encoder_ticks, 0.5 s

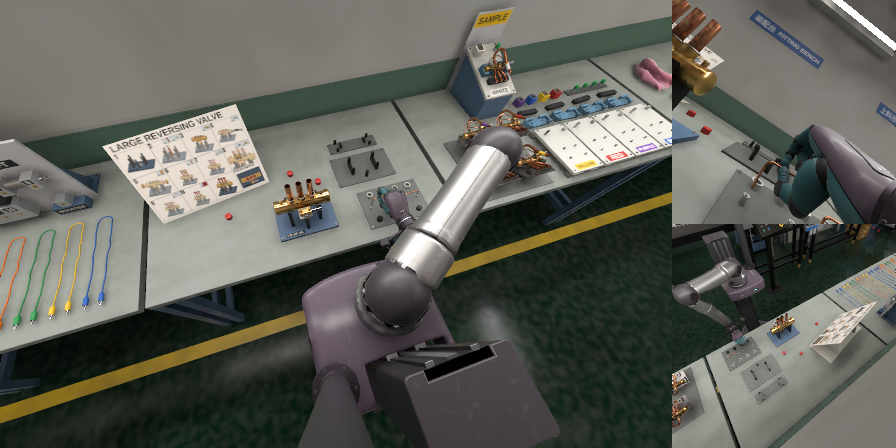R joints 56 79 1 115 -62 -95 -11, 439 -170 62, 78 11 -61, 61 3 79, 0, tips 18 38 106, 19 51 108, 6 45 64, -10 41 58, -21 41 53. Torso joints 812. Base. Camera 2 133 822, 44 -14 -89, -30 -95 0
2683,2947,2058,3360,1341,965,1928,0,18,38,106,19,51,108,6,45,64,-10,41,58,-21,41,53,812,0,0,2048

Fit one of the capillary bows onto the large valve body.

2680,2934,2057,3371,1336,966,1929,0,18,42,104,20,47,105,6,45,63,-10,42,56,-21,41,51,812,0,0,2048
